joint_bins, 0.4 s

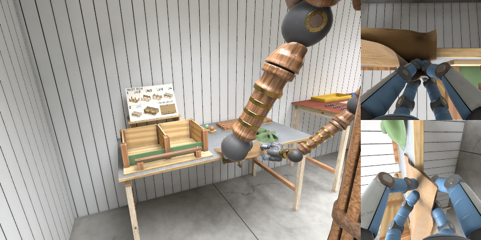R joints 46 39 -134 71 -53 -62 -6, 683 -160 -3, 95 -2 -31, -20 71 -67, 16, tips 0 -20 175, 15 0 173, 0 16 173, -16 0 173. L joints 65 27 -114 83 -31 -42 31, 718 137 28, 82 -2 -57, -39 71 -58, 0, tips 0 10 181, 10 2 184, -1 -10 184, -12 -2 183. Torso joints 536. Base. Camera -408 789 683, 92 -27 -30, -31 -95 -7

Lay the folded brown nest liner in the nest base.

130 129 126 131 128 127 128 56 128 120 130 138 128 131 128 138 131 117 128 131 128 128 128 128 128 128 128 0 128 128 128 128 128 128 128 128 128 128 128 128 128 128 128 128
